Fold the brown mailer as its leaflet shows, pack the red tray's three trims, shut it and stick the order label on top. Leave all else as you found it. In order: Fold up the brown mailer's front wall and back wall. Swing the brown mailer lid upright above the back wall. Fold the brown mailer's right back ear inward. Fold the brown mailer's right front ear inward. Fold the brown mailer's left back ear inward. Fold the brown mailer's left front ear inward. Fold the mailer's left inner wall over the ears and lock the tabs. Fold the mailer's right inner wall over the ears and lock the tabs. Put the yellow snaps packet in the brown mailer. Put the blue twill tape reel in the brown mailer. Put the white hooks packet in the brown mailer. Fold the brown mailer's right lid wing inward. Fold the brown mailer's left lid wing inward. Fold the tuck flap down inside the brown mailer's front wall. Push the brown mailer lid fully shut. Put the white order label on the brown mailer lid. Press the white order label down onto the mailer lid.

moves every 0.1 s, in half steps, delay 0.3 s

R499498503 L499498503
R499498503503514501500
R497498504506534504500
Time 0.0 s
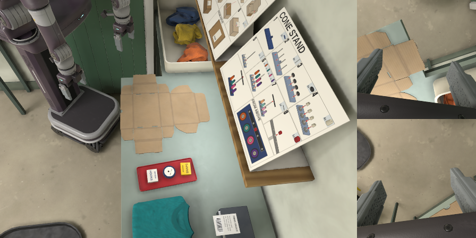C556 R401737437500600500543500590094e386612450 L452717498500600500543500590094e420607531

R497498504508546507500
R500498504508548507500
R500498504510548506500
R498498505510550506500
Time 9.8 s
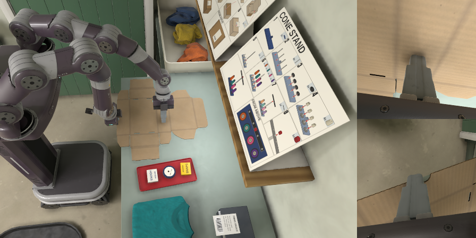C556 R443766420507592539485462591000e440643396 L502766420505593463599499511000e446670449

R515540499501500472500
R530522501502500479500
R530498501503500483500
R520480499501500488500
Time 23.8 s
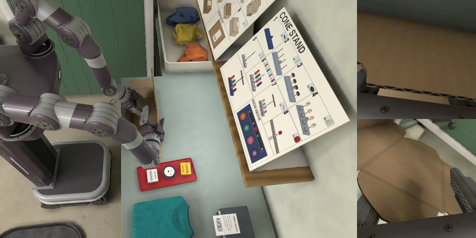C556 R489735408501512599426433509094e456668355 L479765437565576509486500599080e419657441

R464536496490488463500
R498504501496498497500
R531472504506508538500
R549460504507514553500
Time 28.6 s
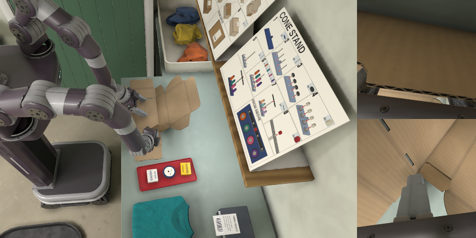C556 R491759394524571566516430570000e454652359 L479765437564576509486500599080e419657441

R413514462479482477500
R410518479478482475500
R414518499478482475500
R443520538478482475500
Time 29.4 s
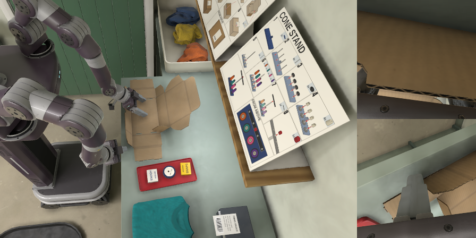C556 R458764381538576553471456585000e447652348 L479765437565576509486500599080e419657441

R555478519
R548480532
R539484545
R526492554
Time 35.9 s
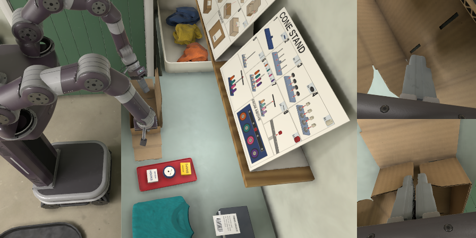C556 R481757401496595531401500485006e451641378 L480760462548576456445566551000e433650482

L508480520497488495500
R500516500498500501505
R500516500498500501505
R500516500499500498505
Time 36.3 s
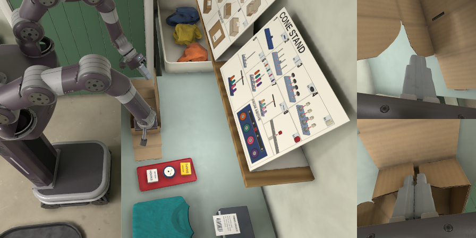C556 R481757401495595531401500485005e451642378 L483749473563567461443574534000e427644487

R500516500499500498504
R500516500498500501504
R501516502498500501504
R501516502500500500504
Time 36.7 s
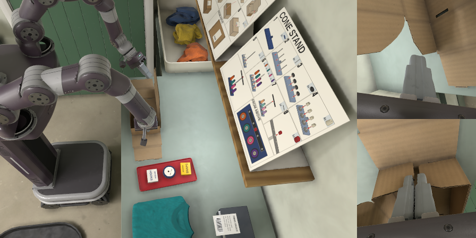C556 R481757401496595531401500485006e451642378 L483748474565566463443575532000e427644487

R501516502500500500504
R500516500500500500504
R500516500499500498504
R500516500497500499504
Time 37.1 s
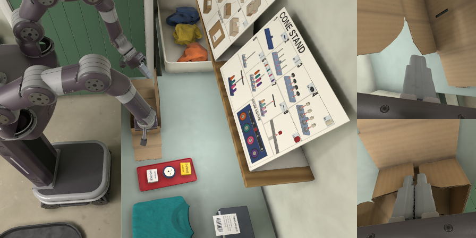C556 R481757401495595531401500485006e451642378 L483748474565566463443575533000e427644487

R500516500498500501504
R501516502500500500504
R501516502500500500504
R500516500500500500504
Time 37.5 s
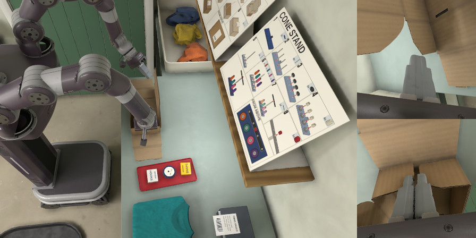C556 R481757401496595531401500485006e451642378 L483748474565566463443575533000e427644487

R500516500498500501504
R500516500497500499504 L502500499
R501516502499500498504 L504500498
R501516502500500500504
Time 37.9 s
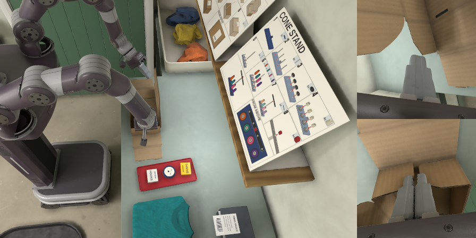C556 R481757401495595531401500485006e451642378 L483748474565566463443575533000e427644487

R501516502500500500504
R501516502498500501504
R500516500498500501504
R500516500500500500504
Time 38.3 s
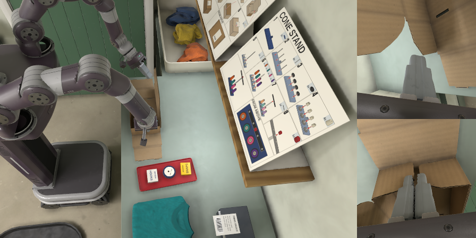C556 R481757401495595531401500485006e451642378 L484748474565566463443575533000e427644487

R501516502499500498504
R501516502499500498504
R501516502500500500504
R500516500498500501504
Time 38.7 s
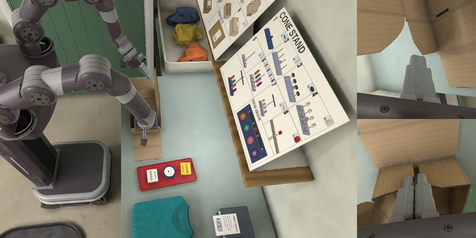C556 R481757401495595531401500485007e451642378 L484748474565566463443575533000e427644487

R500516500498500501504
R501516502500500500504
R501516502499500498504 L506502499
R500516500499500498504 L534512496
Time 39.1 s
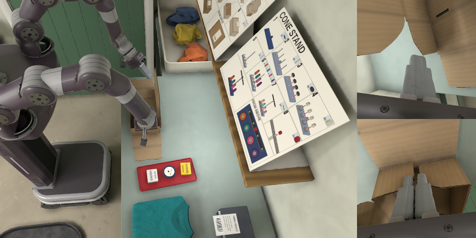C556 R481757401495595531401500485007e451642378 L484748474565566463443575533000e427644487

R500516500498500501504 L562524493
R501518502498500501504 L559538488
R501518502500500500504 L537546485
R501516502500500500504 L506544486501504502500
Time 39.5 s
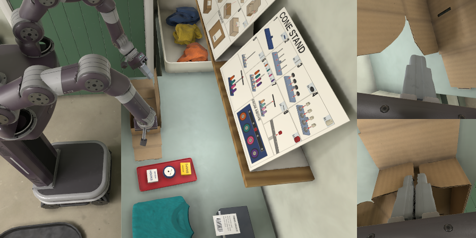C556 R481757401496595531401501485007e451642378 L487749474565566463443575533000e429646487

R500516500500500500504 L476536488505512504500
R500516500499500498504 L457524486506518508500
R501516502497500499504 L449512479507524510500
R501516502498500501504 L448506468506528508500
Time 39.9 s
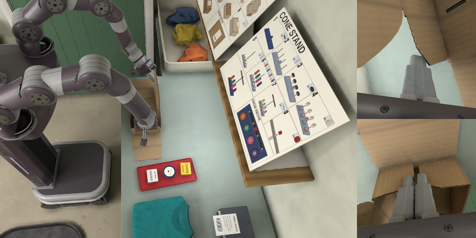C556 R481757401495595531401500485006e451642378 L495758471564567462443575534000e434656485

R500516500500500500504 L455504460505530506500
R500516500500500500504 L468506451510530502500
R498516501498500501504 L480506443513530495500
R498516501499500498504 L492506441514530493500
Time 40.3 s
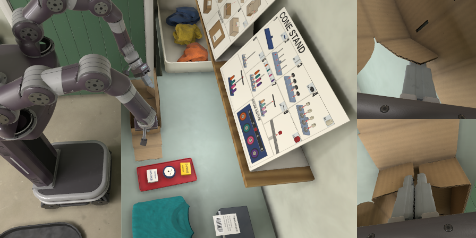C556 R481757401495595531401500485006e451642378 L486762467554572456445570545000e433654485

R498516501499500498504 L505506444515528490500
R498516501498500501504 L517504451518524486500
R498516501498500501504 L526502462521520485500
R498516501500500500504 L533500467521516485500
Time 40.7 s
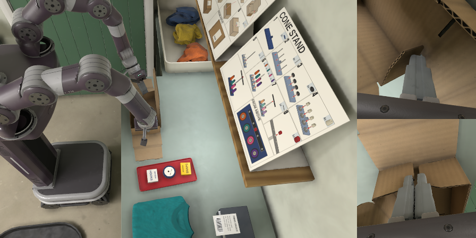C556 R481757401495595531401500485006e451642378 L480763456544575451457566562000e435653478

R498516501500500500504 L536498475520512485500
R498516501498500501504 L522500486512506492500
R498516501498500501504 L504500500502500499500
R498516501500500500504 L481498525485490510500
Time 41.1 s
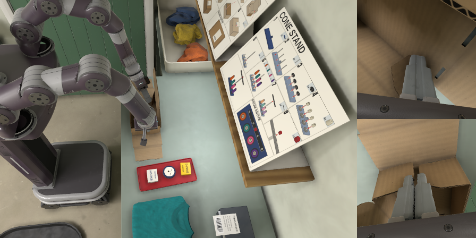C556 R481757401496595531401500485006e451642378 L485764445544578456478557579000e436654468

R498516501500500500504 L461498547472478519500
R499516503498500501504 L467496562468470521500
R498516501498500501504 L481492568472468521500
R498516501498500501504 L476490571486480516500
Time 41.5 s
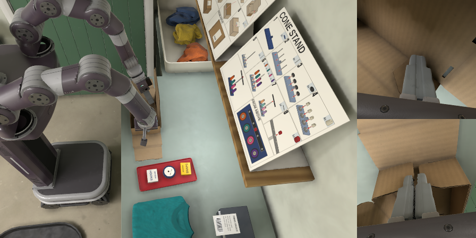C556 R482757401495595531401500485007e451642378 L486764446545578457478556579000e436654469

R498516501499500498504 L461486569497496508500e475482556
R498516501499500498504 L443486563507514505500e467476549
R498516501498500501504e503512505 L429488554515526503500e470472542
R498516501498500501503 L419496539516532501500
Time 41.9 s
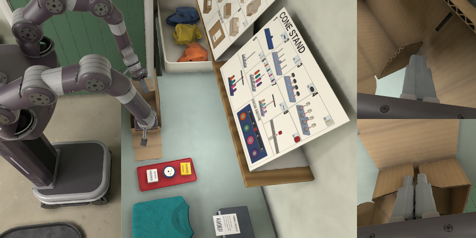C556 R482757401495595531401500485007e451642378 L480762458544576451456565562000e434652483

R498516501500500500504 L413508520516534501500
R498516501500500500504 L411516503519534502500
R498516501498500501504 L421518482519534502500
R498516501498500501504 L457508452519534502500
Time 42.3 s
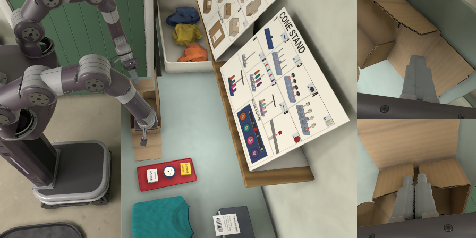C556 R482757401496595531401500486006e451642378 L464760472534580451464559572000e427647492

R498516501500498500504 L497498429517534503500
R498516501500498500503 L533496450512522501500
R498516501498500501503 L554500486
R499516503498500501504 L561502500
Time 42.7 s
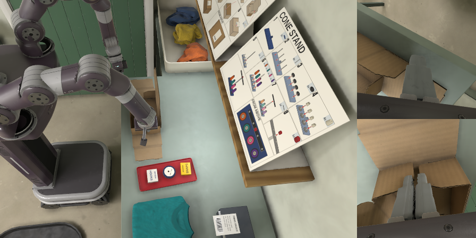C556 R482757401496595531401500486007e451642378 L449763468522587456484548586000e425644489

R498516501500500500504 L563502495
R496516500500500500504 L560504481
R496518500498500501504 L550506465
R496516500498498501504 L538506451
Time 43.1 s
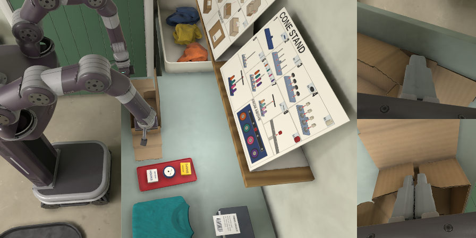C556 R482757401496595531401500485006e451642378 L457762462517589458492543590000e432644481

R496516500498498501504 L525504444
R496516500498500501504 L505502444
R496516500500500500504 L490500445
R496516500500500500504 L478500453
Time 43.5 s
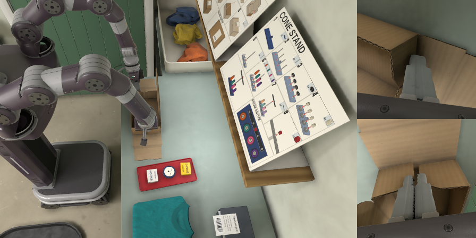C556 R482757401496595531401500485007e451642378 L470764455517589458492543590000e437647475

R496516500498500501504 L473500465
R496516502498500501504 L481500481
R496516502499500503503
R496516500498500501503 L497500499
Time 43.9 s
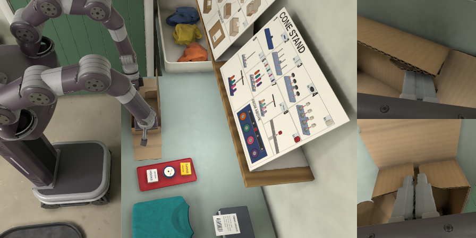C556 R482757401496595531401501486007e451642378 L469764444518589458492543590000e437647466

R496516500498500501503
R496516500500500500504
R496516500500500500504
R496516500498500501504
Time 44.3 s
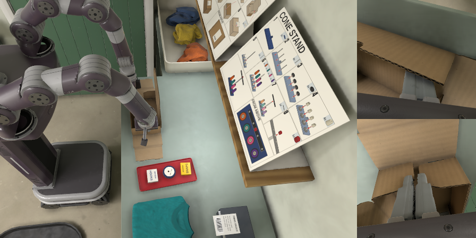C556 R482757401496595531401500485007e451642378 L467764441518589458492544590000e436647465

R496516500498500501503
R496516500498500501503
R496516500498500501503
R496516500498500501503
